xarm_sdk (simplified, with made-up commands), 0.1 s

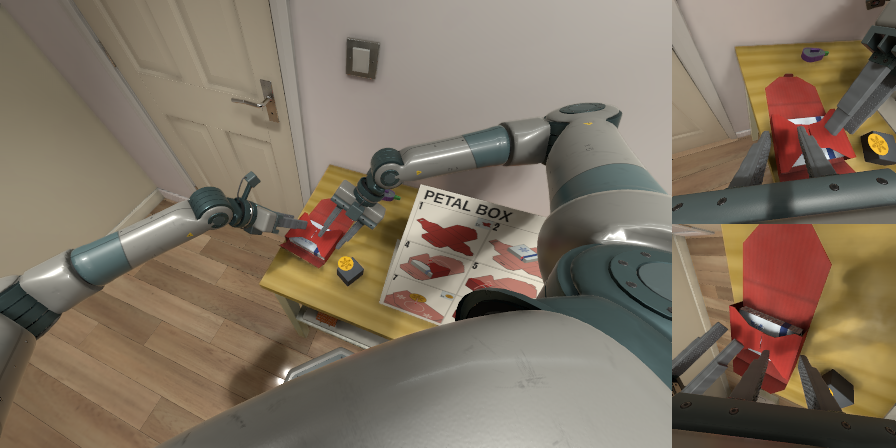R 467 -156 52, 3 52 -85, -71 -59 -38, 49. L 555 -80 55, 15 -65 -74, -82 -51 27, 45. Base. Head -22 55. Camera 122 -29 660, 52 -21 -83, -38 -93 0
right.set_servo_cartesian([466.7, -155.8, 52.0, -155.9, 20.7, -41.3])
right.set_gripper_position(326)
left.set_servo_cartesian([555.2, -80.5, 55.4, 159.8, -37.5, -45.7])
left.set_gripper_position(301)
base.move(0.0, 0.0, 0.0)
head.move(-22.3, 55.5)

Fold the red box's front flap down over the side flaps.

right.set_servo_cartesian([473.0, -166.8, 77.4, -155.8, 14.6, -32.3])
right.set_gripper_position(346)
left.set_servo_cartesian([560.9, -67.6, 75.2, 165.5, -41.2, -58.3])
left.set_gripper_position(332)
base.move(0.1, 0.0, 0.0)
head.move(-22.2, 55.3)
